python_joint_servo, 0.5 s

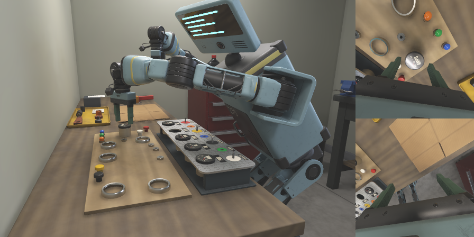R joints 156 58 -86 102 -65 116 -117, 448 -324 1077, 0 0 -100, -22 -98 0, 110. L joints 138 -4 -103 50 110 -88 96, 615 -25 901, 0 -1 -100, 69 -72 1, 70. Torso joints 298. Base. Camera 544 1014 1152, -15 -96 -24, -99 15 0
right.servo_j([2.716, 1.005, -1.501, 1.780, -1.140, 2.017, -2.036])
right.gripper.move(0.110)
left.servo_j([2.413, -0.064, -1.806, 0.880, 1.923, -1.537, 1.673])
left.gripper.move(0.070)
torso.move(0.298)
base.move(0.000, 0.000, 0.000)

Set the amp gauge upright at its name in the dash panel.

left.servo_j([2.385, -0.051, -1.812, 0.910, 1.903, -1.508, 1.687])
